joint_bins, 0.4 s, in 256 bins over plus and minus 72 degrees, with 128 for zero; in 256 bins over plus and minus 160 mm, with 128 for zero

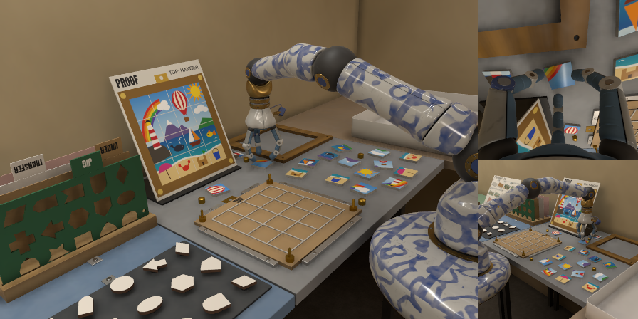R joints -8 62 -32 47 29 76 -165, 688 -43 856, 0 0 -100, -86 51 0, 49, tips 0 -34 146, 28 16 145, -28 16 145. Torso joints 465. Base. Camera -178 769 1321, 71 -59 -37, -66 -75 -6

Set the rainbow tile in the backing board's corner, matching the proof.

128 128 128 129 128 127 128 95 128 126 128 131 129 129 125 130 129 128 128 128 128
